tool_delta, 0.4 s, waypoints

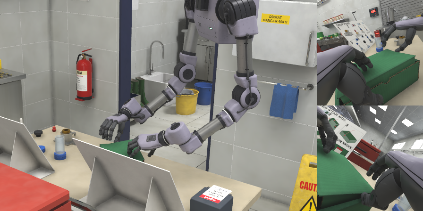R -180 751 1826, -20 82 -54, -45 -56 -69, 40, tips 15 23 123, 23 78 125, 5 78 124, -14 80 122, -35 80 109. L -48 755 1708, -29 86 42, 95 30 4, 66, tips 15 -7 125, 24 -87 125, 5 -90 125, -15 -93 121, -37 -88 109. Base. Camera 857, 1 30 95, 100 -4 0

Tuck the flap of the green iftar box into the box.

R490504468500500499514t497487501i500500500m500500500r500500500l500501500 L496510513499500500501t500500500i500500500m500501500r501507501l500500500 B500500500
